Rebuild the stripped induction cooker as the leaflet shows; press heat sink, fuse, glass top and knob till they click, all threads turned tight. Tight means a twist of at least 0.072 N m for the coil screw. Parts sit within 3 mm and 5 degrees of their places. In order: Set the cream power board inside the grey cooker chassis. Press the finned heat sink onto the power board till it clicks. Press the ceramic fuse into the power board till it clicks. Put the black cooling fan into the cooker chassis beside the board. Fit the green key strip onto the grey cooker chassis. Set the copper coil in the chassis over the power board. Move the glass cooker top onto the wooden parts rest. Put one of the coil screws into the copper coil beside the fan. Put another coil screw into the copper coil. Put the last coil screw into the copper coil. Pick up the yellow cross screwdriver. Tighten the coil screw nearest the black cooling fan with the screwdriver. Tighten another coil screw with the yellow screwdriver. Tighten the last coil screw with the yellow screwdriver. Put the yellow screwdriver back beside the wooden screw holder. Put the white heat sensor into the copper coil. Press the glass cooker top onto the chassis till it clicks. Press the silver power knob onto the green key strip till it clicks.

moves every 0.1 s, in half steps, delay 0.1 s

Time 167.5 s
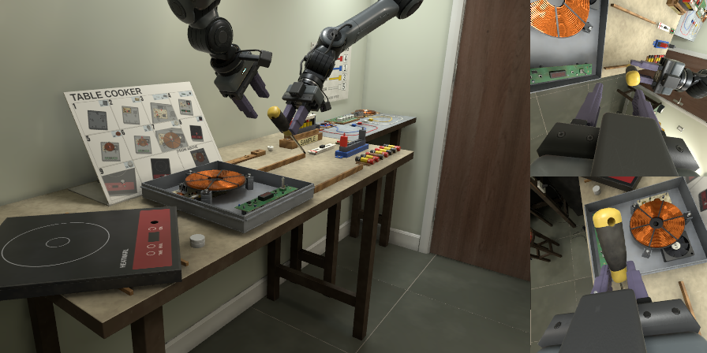C518 R512557518458572445422501562027e598470585 L498537500543571556543430556051e504453405

hold
R501500504
hold
L500502502
L506512509500500498500
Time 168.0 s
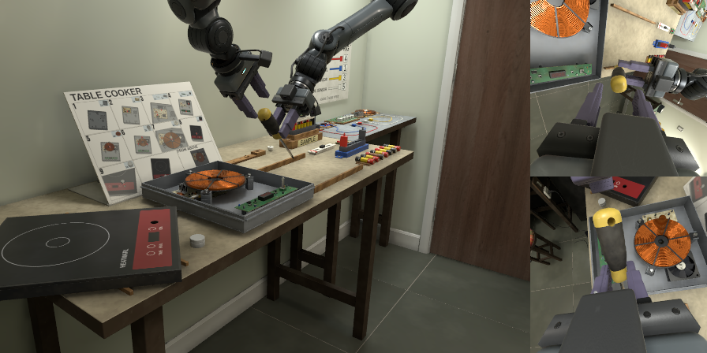C518 R508557514457571444421500561027e596470583 L498537500543571556543430556051e504453406

L513524519502500498500
L520534526502502498500
L523538531
R500500500 L524538533
L525540531
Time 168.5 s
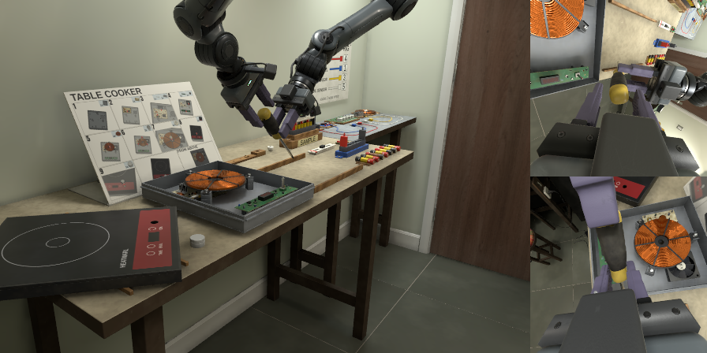C518 R508557514457571444421500561027e596470583 L502544505544570556543428555051e505459411

L520532524
L513520517
L505508507
hold
hold
